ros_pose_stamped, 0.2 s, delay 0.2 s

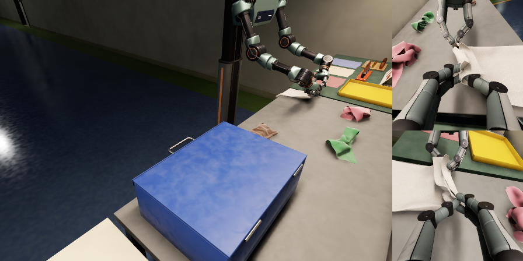R 571 -68 890, 15 77 -62, 96 3 27, 0, tips 0 -6 145, 12 4 149, -12 3 146. L 557 37 887, 17 -83 -53, -96 -2 -27, 0, tips 0 15 142, 12 3 144, -12 5 144. Base. Camera 920 -1547 1458, -57 63 -54, 74 67 0
right_pose: {position: {x: 0.5715, y: -0.0680, z: 0.8902}, orientation: {x: -0.585, y: -0.684, z: -0.379, w: 0.215}}
right_gripper: {position: 0.0000}
right_thumb: {thumb_x: 0.0000, thumb_y: -0.0056, thumb_z: 0.1454}
right_index: {index_x: 0.0115, index_y: 0.0044, index_z: 0.1486}
right_middle: {middle_x: -0.0115, middle_y: 0.0025, middle_z: 0.1465}
left_pose: {position: {x: 0.5568, y: 0.0367, z: 0.8875}, orientation: {x: 0.579, y: -0.657, z: 0.418, w: 0.242}}
left_gripper: {position: 0.0000}
left_thumb: {thumb_x: 0.0000, thumb_y: 0.0151, thumb_z: 0.1423}
left_index: {index_x: 0.0115, index_y: 0.0033, index_z: 0.1438}
left_middle: {middle_x: -0.0115, middle_y: 0.0045, middle_z: 0.1439}
base: {forward: 0.0000, left: 0.0000, turn_left: 0.000}

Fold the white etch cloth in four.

right_pose: {position: {x: 0.5758, y: -0.0679, z: 0.8899}, orientation: {x: -0.588, y: -0.683, z: -0.380, w: 0.210}}
right_thumb: {thumb_x: 0.0000, thumb_y: 0.0088, thumb_z: 0.1381}
right_index: {index_x: 0.0115, index_y: -0.0115, index_z: 0.1413}
right_middle: {middle_x: -0.0115, middle_y: -0.0086, middle_z: 0.1413}
left_pose: {position: {x: 0.5601, y: 0.0368, z: 0.8874}, orientation: {x: 0.580, y: -0.657, z: 0.419, w: 0.238}}
left_thumb: {thumb_x: 0.0000, thumb_y: -0.0070, thumb_z: 0.1306}
left_index: {index_x: 0.0115, index_y: 0.0219, index_z: 0.1326}
left_middle: {middle_x: -0.0115, middle_y: 0.0213, middle_z: 0.1334}
base: {forward: 0.0000, left: -0.0001, turn_left: 0.000}
